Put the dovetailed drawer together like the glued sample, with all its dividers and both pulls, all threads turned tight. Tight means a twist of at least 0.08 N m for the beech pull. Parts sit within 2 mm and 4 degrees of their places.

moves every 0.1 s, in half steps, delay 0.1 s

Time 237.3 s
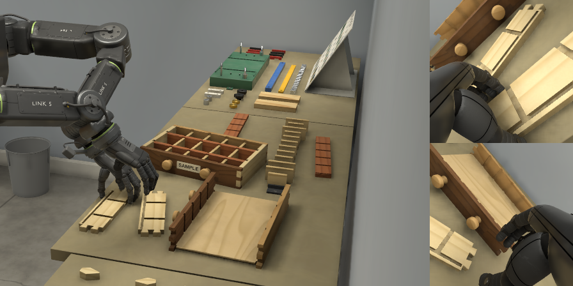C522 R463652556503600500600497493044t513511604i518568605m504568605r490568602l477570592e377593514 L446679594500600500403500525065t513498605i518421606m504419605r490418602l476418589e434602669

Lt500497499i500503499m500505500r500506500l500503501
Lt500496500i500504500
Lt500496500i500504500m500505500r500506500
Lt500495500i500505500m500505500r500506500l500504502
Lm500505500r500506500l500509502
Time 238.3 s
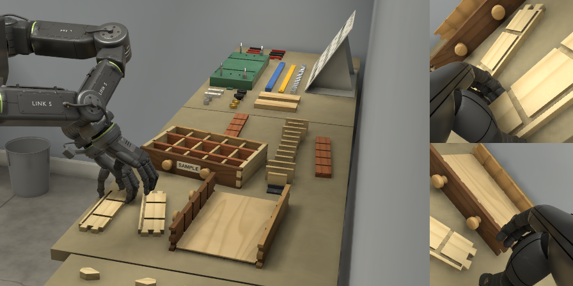C522 R463652556503600500600497493044t513511604i518568605m504568605r490568602l477570592e377593514 L446679595500600500403500525056t513498604i518429605m504428605r489428602l477432592e434602669

Lt503456489i499519497m500512498r500505500
Lt504453485i499524495m500514497r500507500
R496498502500498500500 L498496502i499527495m500516497l500501500
R490496504500494498500 L498488502r501507499l500502500
R482492508502486496500 L498468502r501507499
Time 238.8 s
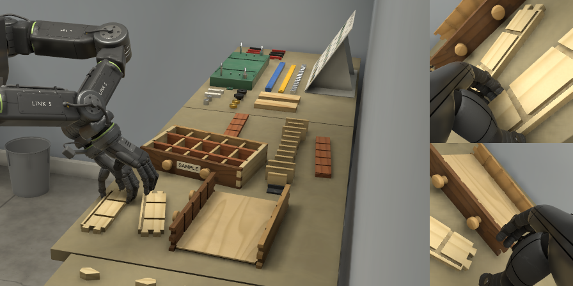C522 R462652556503600500600497494044t513511604i518568605m504568605r490568602l477570592e377594514 L446679595500600500403500525051t514493605i517429605m503429605r489429602l477432592e434602669

R472490513502474494500 L498444502e500464510
R462486517504464492500 L496422502498502498500e498446512
R455484519504458490500 L494408502496506494500e494424512
R451482519506454490500 L490414502492512490500t501455484r500507500e492426518
R449480521506452490500 L486430500486520484500e493442522
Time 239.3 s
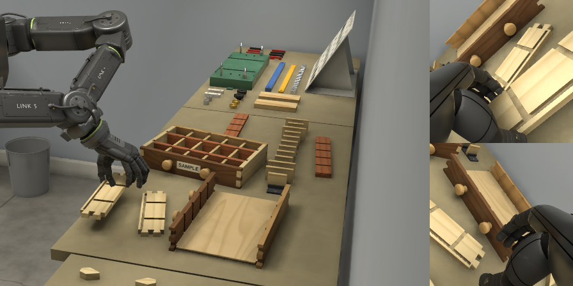C522 R456650559507600503599492515044t513511604i518568605m504568605r490568602l477570592e371594510 L446666594502600498404502527051t515493605i517428605m503429605r489429602l477433592e434594671

R449480521506450490500 L480452501479526481500
R451480523508450488500 L478466503475530477500
R451482521508450488500 L476476503475532475500
R451482521508450488500 L476480503473534473500e505528550
R449482521506450490500 L474484501473534473500
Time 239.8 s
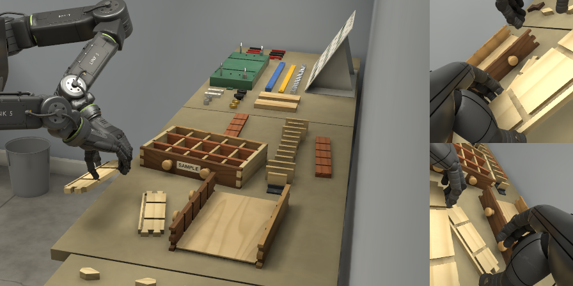C522 R446646563513599511587483547044t513511604i518568605m504568605r490568602l477570592e361595505 L443657594515597483412521543051t514493605i517428605m503429605r489429602l477434592e433587677

R449482521506450490500 L474484501473534473500t500455485r501507499
R449482521506450490500 L474484503473534473500
R449482521506450490500 L476484503473534473500
R449482523508448490500 L476484503473534473500
R451482523508448490500 L476484501473534473500e495542546
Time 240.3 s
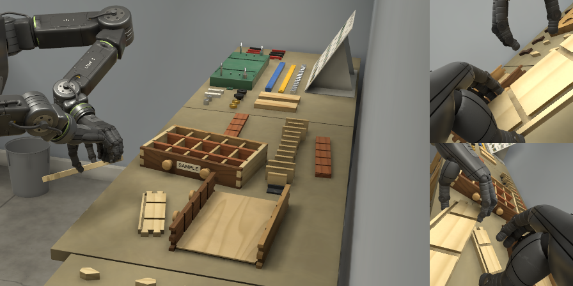C522 R436643567515597520564475573044t513511604i518568605m504568605r490568602l477570592e353598503 L439654593527588461431546556051t512493605i517429605m503429605r489429602l477434592e434594687

R451482523508448490500e486516496 L478484501473534473500e495540548
R449482521506450490500 L478484501471534473500e493542546
R449480521506450490500 L478484503471534473500
R449482521506450490500 L478486503473534473500
R451482521508448490500 L478486501473534471500
